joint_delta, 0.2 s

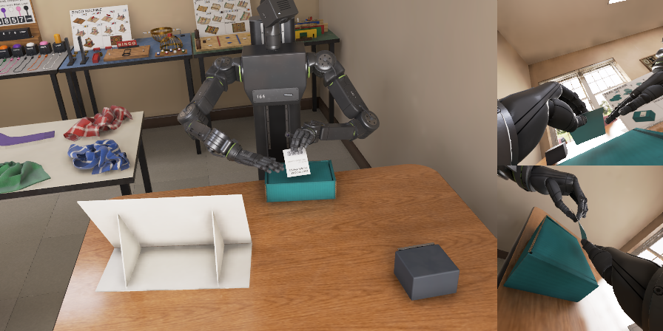R joints 65 27 -57 65 103 -52 -50, 651 -53 815, 15 37 -92, 35 85 40, 24, tips 47 87 63, 23 120 82, 5 127 88, -14 120 84, -33 103 71. L joints 36 32 -52 111 -44 -41 94, 609 57 890, 85 -36 -38, -43 -6 -90, 0, tips 10 -35 103, 19 -42 102, 6 -44 102, -11 -62 102, -23 -63 92. Torso joints 558. Base. Camera 2151 17 1666, -88 -7 -47, -4 100 -8

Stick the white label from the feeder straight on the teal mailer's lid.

R526487496489486493526501t500501499i500501498m499502498r499501499l499500500 L478507528484463581576500t504480490i498507497m498508496 B500500500
